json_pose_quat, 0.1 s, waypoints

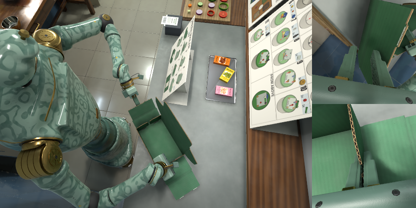R 497 -308 29, 53 20 -82, 33 -95 -1, 3. L 371 10 104, 23 -67 -70, 23 -67 71, 25. Base. Camera 438 -349 975, 3 37 -93, 98 -19 -4
{"right": {"position": [0.497, -0.308, 0.029], "rotation": [0.055, -0.942, -0.156, -0.293], "gripper": 0.003}, "left": {"position": [0.371, 0.010, 0.104], "rotation": [0.379, 0.910, 0.154, 0.064], "gripper": 0.025}, "base": [0.000, 0.000, 0.000]}

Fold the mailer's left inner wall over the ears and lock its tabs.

{"right": {"position": [0.496, -0.305, 0.020], "rotation": [0.051, -0.940, -0.162, -0.296], "gripper": 0.000}, "left": {"position": [0.380, -0.014, 0.105], "rotation": [0.412, 0.895, 0.154, 0.075], "gripper": 0.033}}
